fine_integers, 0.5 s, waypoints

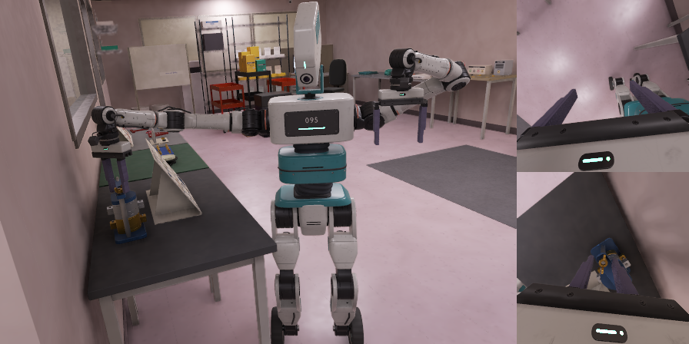R 383 -682 1064, 0 0 -100, -24 -97 0, 44. L 312 276 1173, 0 0 -100, 0 -100 0, 128. Base. Camera 1552 -57 1498, -94 -11 -32, -9 99 -7
38330,-68186,106398,-31193,3730,38,4420,31217,27567,117314,-31416,-5,2,12800,0,0,0

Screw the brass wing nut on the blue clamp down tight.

37078,-66651,106993,-31132,4217,41,4699,31213,27570,117329,-31416,-6,1,12800,-7,-2,-4
